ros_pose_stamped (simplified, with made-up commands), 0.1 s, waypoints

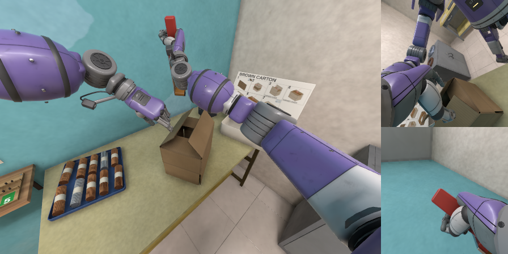R 719 -18 576, 70 65 29, 48 -73 49, 0, tips 12 47 118, 21 26 99, 6 35 74, -9 29 71. L 464 19 319, 32 -27 -91, 62 79 -2, 42, tips 16 -8 124, 15 -86 125, 6 -44 75, -10 -40 66. Base. Camera 103 -16 578, 78 -15 -60, -19 -98 0
right_pose: {position: {x: 0.7189, y: -0.0181, z: 0.5763}, orientation: {x: -0.477, y: -0.357, z: -0.798, w: 0.088}}
right_gripper: {position: 0.0000}
right_thumb: {thumb_x: 0.0122, thumb_y: 0.0470, thumb_z: 0.1179}
right_index: {index_x: 0.0208, index_y: 0.0261, index_z: 0.0986}
right_middle: {middle_x: 0.0060, middle_y: 0.0348, middle_z: 0.0744}
right_ring: {ring_x: -0.0087, ring_y: 0.0288, ring_z: 0.0712}
left_pose: {position: {x: 0.4643, y: 0.0191, z: 0.3190}, orientation: {x: 0.317, y: 0.924, z: -0.079, w: 0.201}}
left_gripper: {position: 0.0422}
left_thumb: {thumb_x: 0.0155, thumb_y: -0.0076, thumb_z: 0.1237}
left_index: {index_x: 0.0153, index_y: -0.0860, index_z: 0.1251}
left_middle: {middle_x: 0.0059, middle_y: -0.0436, middle_z: 0.0746}
left_ring: {ring_x: -0.0101, ring_y: -0.0400, ring_z: 0.0663}
base: {forward: 0.0000, left: 0.0000, turn_left: 0.000}

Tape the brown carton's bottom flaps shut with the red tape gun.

right_pose: {position: {x: 0.7194, y: -0.0180, z: 0.5771}, orientation: {x: -0.475, y: -0.358, z: -0.799, w: 0.087}}
right_thumb: {thumb_x: 0.0308, thumb_y: 0.0661, thumb_z: 0.1088}
right_index: {index_x: 0.0201, index_y: 0.0205, index_z: 0.0909}
right_middle: {middle_x: 0.0064, middle_y: 0.0337, middle_z: 0.0693}
right_ring: {ring_x: -0.0091, ring_y: 0.0290, ring_z: 0.0675}
left_pose: {position: {x: 0.4637, y: 0.0189, z: 0.3188}, orientation: {x: 0.317, y: 0.924, z: -0.079, w: 0.201}}
left_gripper: {position: 0.0416}
left_thumb: {thumb_x: 0.0156, thumb_y: -0.0076, thumb_z: 0.1237}
left_index: {index_x: 0.0153, index_y: -0.0861, index_z: 0.1251}
left_middle: {middle_x: 0.0059, middle_y: -0.0428, middle_z: 0.0741}
left_ring: {ring_x: -0.0094, ring_y: -0.0400, ring_z: 0.0659}
base: {forward: 0.0037, left: 0.0007, turn_left: -0.045}
